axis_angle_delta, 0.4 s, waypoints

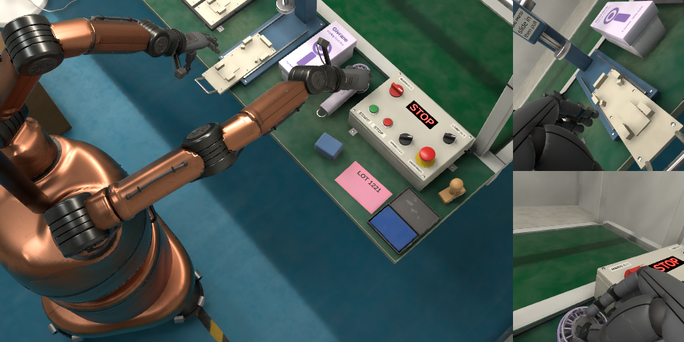R 815 -239 79, 56 36 -74, 56 -83 2, 3, tips 13 27 105, 13 50 106, 5 36 62, -8 34 55. L 518 45 109, 0 0 -100, -100 0 0, 81, tips 13 10 103, 18 -89 104, 3 -89 105, -11 -90 102. Camera 112 -803 1513, 21 34 -92, 77 -64 -6

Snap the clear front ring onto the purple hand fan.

right position: 0.0 0.0 0.4; gripper: 1.0; thumb: 0.0 -1.1 -0.1; index: 0.0 1.1 -0.1; middle: 0.0 0.0 0.0; ring: 0.0 0.0 0.0
